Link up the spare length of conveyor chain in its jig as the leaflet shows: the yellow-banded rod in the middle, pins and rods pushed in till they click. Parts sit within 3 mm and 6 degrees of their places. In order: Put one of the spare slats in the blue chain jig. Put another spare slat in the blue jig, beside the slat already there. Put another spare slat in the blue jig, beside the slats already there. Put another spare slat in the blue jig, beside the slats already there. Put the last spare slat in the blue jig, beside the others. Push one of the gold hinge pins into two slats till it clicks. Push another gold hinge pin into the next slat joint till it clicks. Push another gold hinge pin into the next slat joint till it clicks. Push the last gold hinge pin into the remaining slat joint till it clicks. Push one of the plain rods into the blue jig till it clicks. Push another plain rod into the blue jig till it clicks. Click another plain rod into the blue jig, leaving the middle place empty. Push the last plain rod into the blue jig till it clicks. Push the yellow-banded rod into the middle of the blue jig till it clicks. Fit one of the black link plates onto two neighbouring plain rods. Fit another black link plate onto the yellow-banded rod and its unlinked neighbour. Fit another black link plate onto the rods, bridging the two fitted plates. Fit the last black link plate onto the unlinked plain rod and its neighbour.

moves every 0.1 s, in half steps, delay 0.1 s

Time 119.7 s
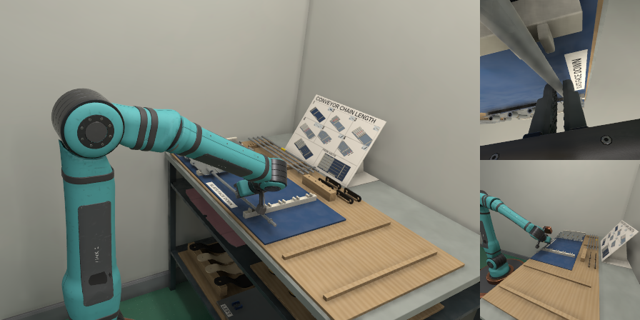C524 R508662544464567564413500451009

R493496508
hold
hold
hold
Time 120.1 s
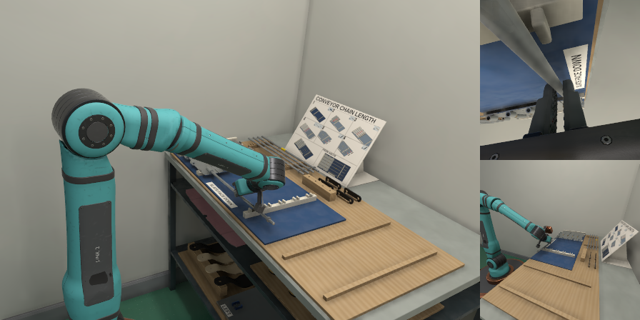C524 R508662546464567564413500451009

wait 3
R499498497
hold
hold
R497502501503498502500
R495508504505500503500
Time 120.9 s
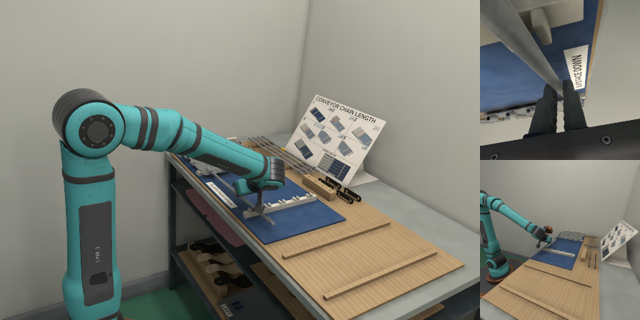C524 R508662546464567565413500451009

R490510513505500503500
R486508520505500503500
R483504522
R485502522
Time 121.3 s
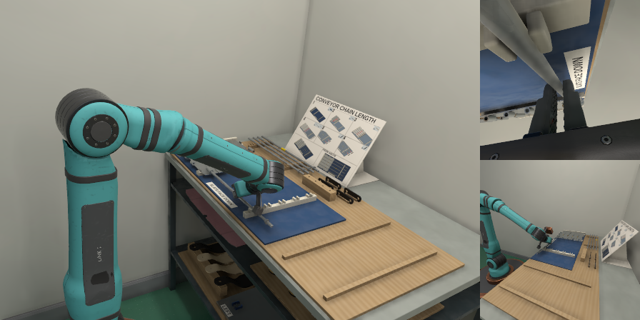C524 R506664549462564566413500451009

R486498520
R487498518
hold
R493498508
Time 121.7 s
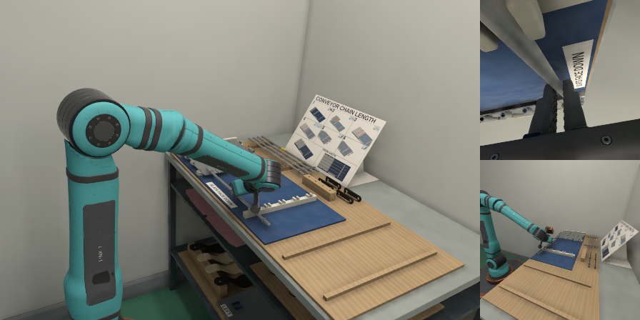C524 R505664551462564566413500451009

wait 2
R498498499
R501498494
R502498492
hold
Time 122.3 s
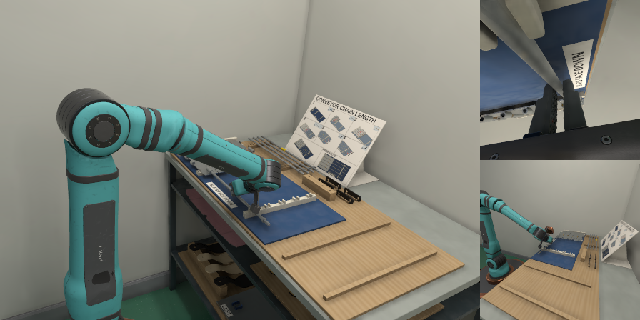C524 R505664551462564566413500451009

hold
hold
hold
hold
R498498499500500500511
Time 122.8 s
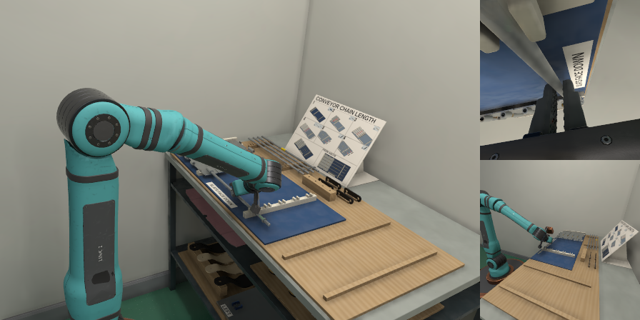C524 R505664551462564567413500451009

R497498501
hold
hold
hold
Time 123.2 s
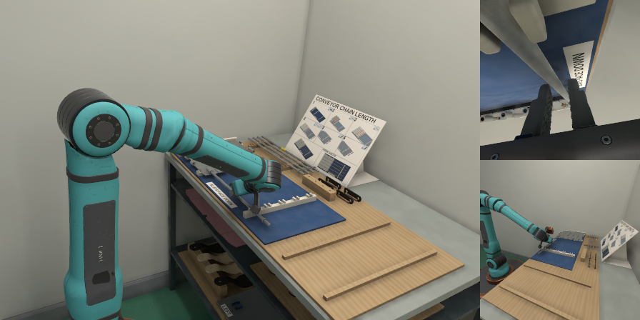C524 R505664551462564567413500451020

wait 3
R502474488
R508450486
R518422508
R528414544
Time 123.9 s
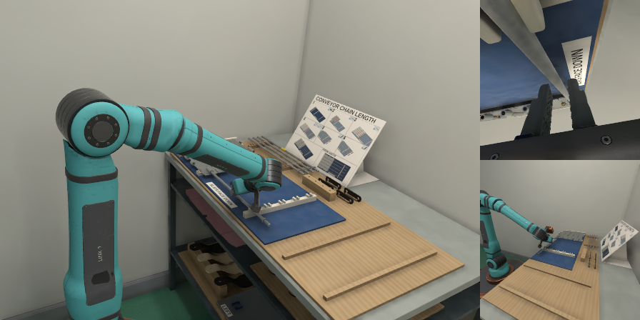C524 R506660550462564567413500451020

R542434593
R553462629501500498497
R560486652
R563496663
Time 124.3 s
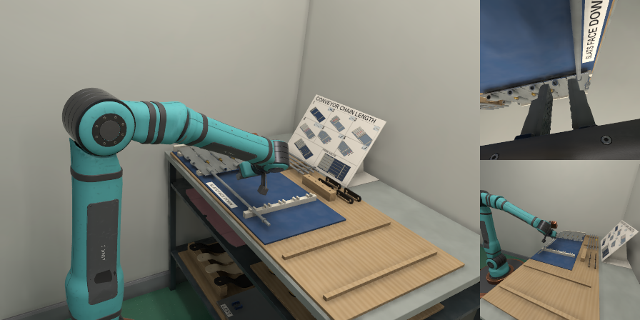C524 R512651564462565566413500451017

R564498666
R564498666
R565498664
R565498664
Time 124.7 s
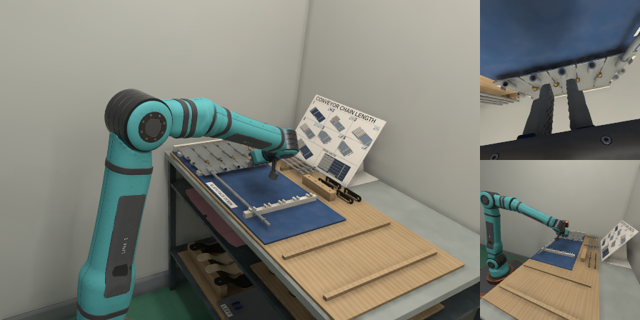C524 R523651590462565566413500450017

R566498665
R566498665
R566498665
R565498664
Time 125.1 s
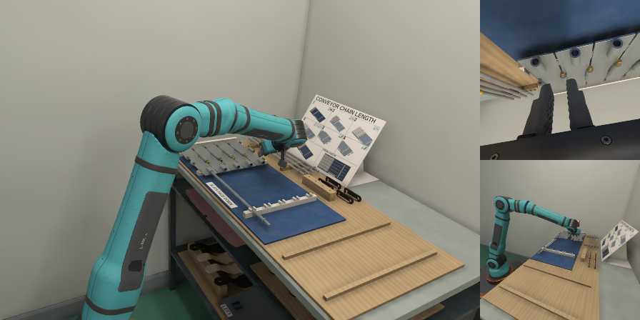C524 R534651616462565566413500450017

R565500664
R562508658
R551534628
R538558591
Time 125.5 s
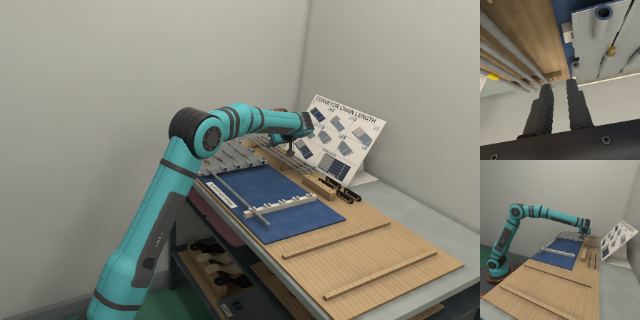C524 R544652642462565566413500450017

R519554550
R508532523
R501510505
hold
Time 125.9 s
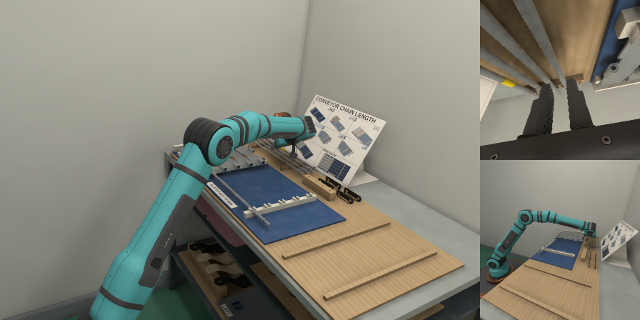C524 R548660652462564567413500450017

hold
hold
R498514499
R497528498
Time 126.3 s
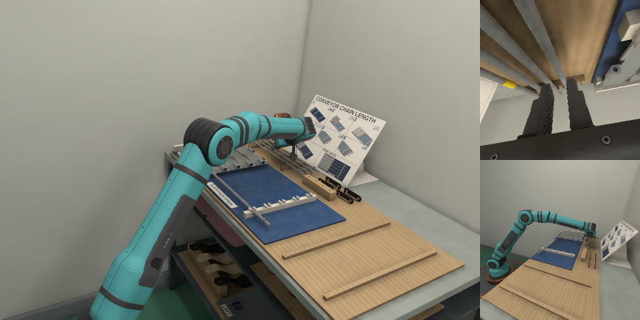C524 R548660652462564567413501451017

R497540498
R498538499
R499524497
R499512497
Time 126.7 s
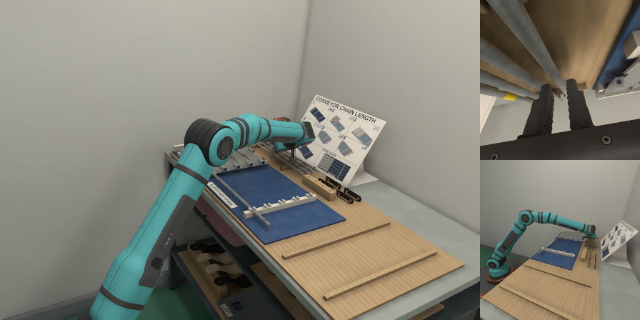C524 R548666652462564567413500451017

hold
R498498499500500500483
R498496499
hold
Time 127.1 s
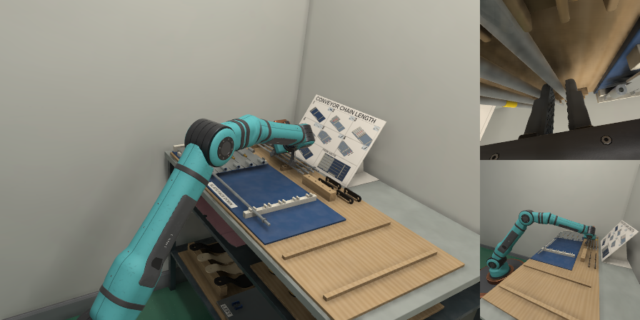C524 R548667652462564567413500451009

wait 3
R498472496
R498448492
R492424470
R487418442
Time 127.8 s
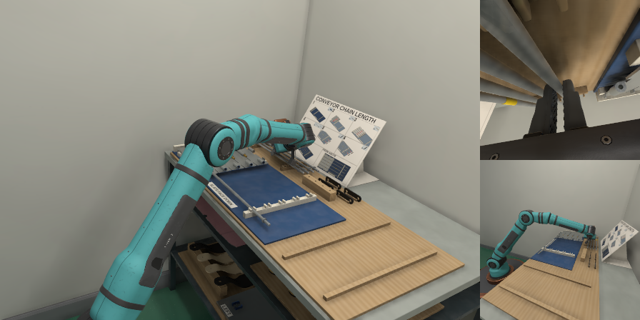C524 R548664651462564567413500451009

R479436403
R473458374
R469478353498500499500
R468488346
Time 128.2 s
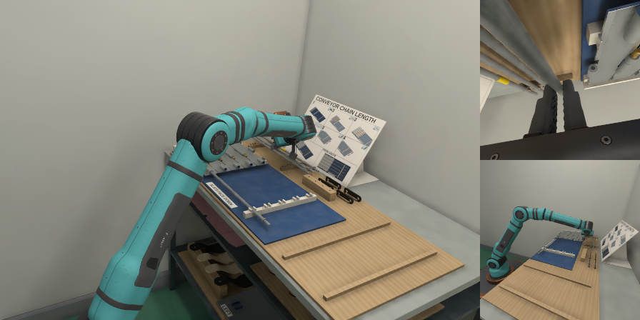C524 R545655637463564567413501451009

R466490345
R466492345496498500500
R466492345
R467492343
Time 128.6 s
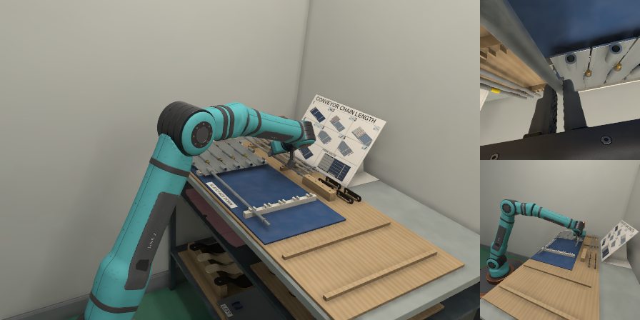C524 R540654612463565566413501451009

R467492343
R466492342498500499500
R465492344497500498500
R465492344
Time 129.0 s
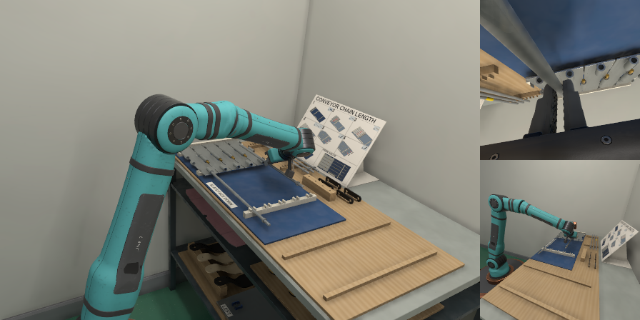C524 R535653588463565566413500451009

R467492343
R467492343
R468496346498500499500
R469504356
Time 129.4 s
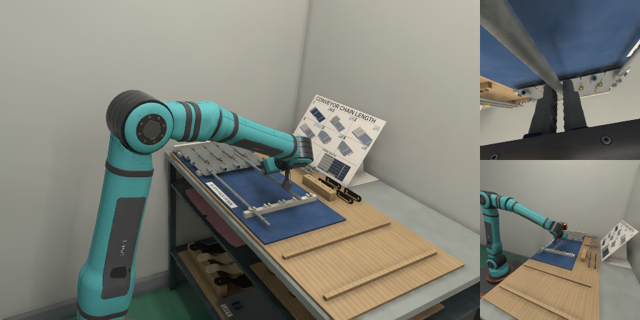C524 R529652563463566565413501451009

R476530389497500498500
R481556427
R483560474
R483548506
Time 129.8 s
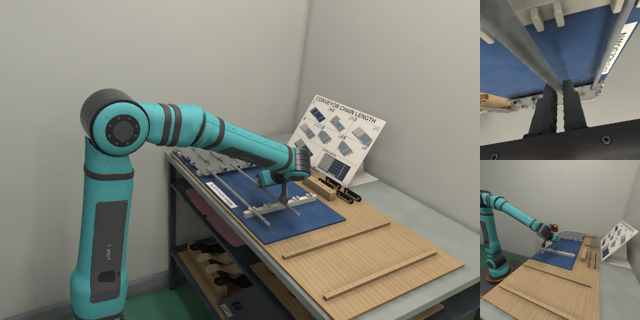C524 R526657547464567565413501451009

R484522516
hold
hold
R498498499
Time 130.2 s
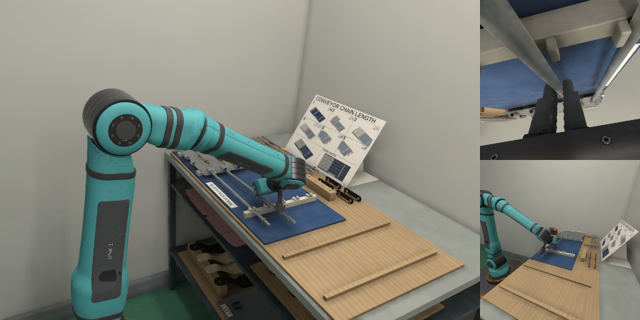C524 R523662548464568564413500451009

hold
hold
hold
R493494508
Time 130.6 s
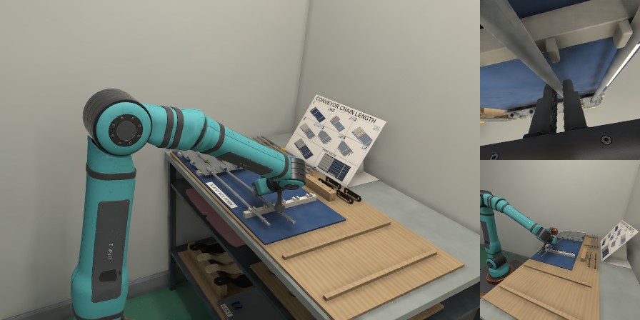C524 R523662549464568564413500451009

R488494516
R486494520
R487496518
R490496513502500501500
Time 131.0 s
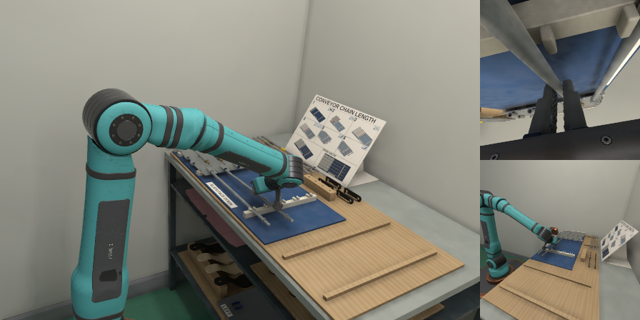C524 R522662551464568564413500451009

R491496511
R493496508
hold
hold
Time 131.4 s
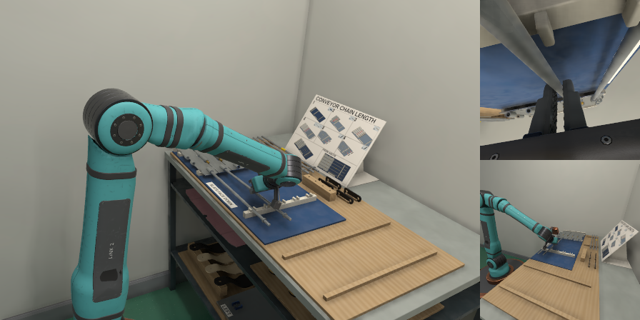C524 R521662553464567564413500451009

hold
R497502501503500502500
R495508504505500503500
R490510513507500504500
R486508520
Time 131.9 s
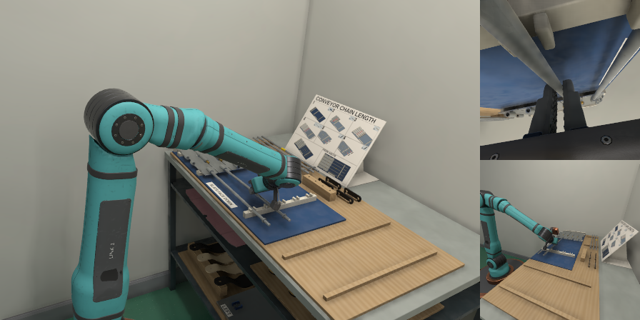C524 R520664554463565566413500451009

R484502523503500502500
R484498521
R487498518
R488496516
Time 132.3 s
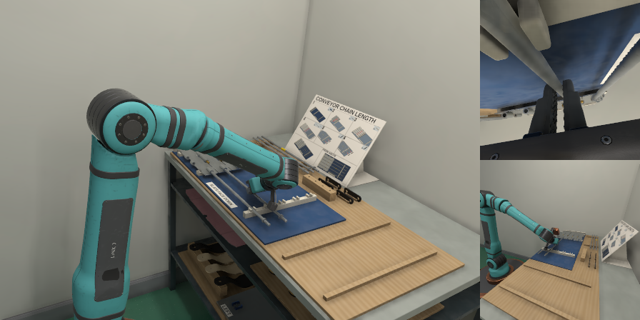C524 R518665558462564567413500451009

R491496511
hold
hold
R498496499
R501498494
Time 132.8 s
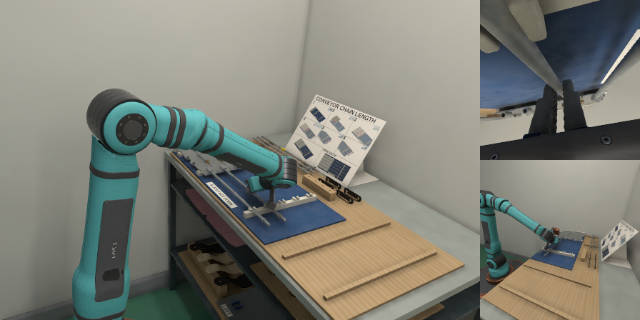C524 R518664558462564566413500451009

R502498492
hold
hold
R499498497500500500511
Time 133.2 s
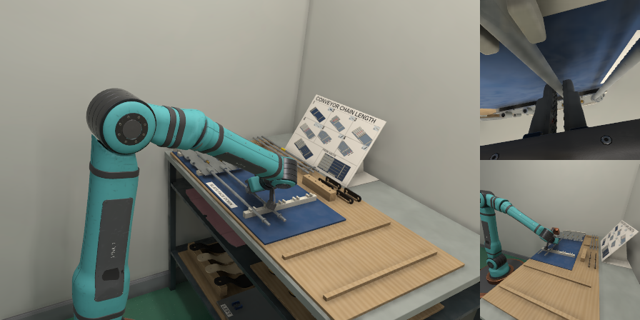C524 R518664558462564567413500451009

R497498501
hold
hold
hold
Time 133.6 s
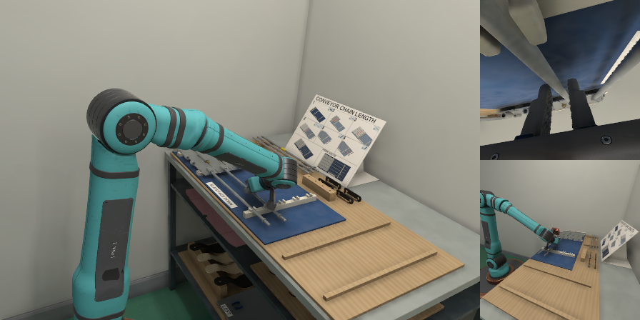C524 R518665558462564567413500451020

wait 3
R503474490
R509452484
R517424503
R521414535
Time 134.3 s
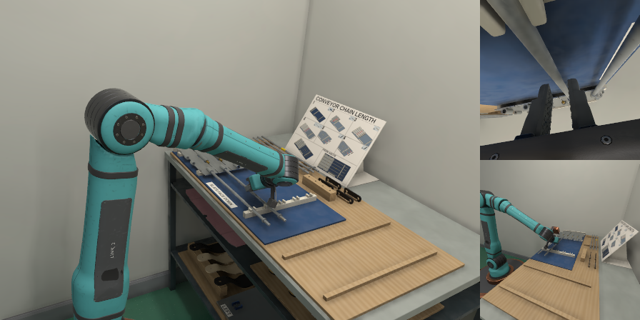C524 R519659557462564567413500451020

R531432584
R541458622500498500497
R548484647
R553494657
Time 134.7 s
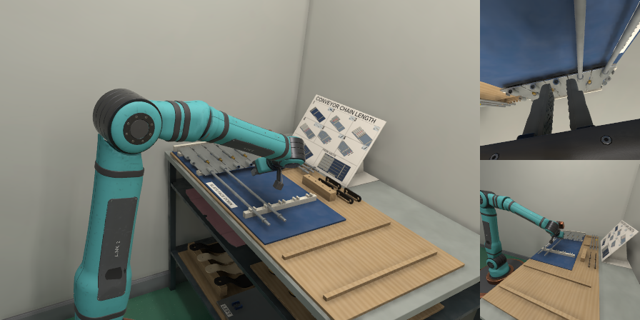C524 R525651573462565566413500450017

R554498658
R554496658
R554498658
R555498660503502499500
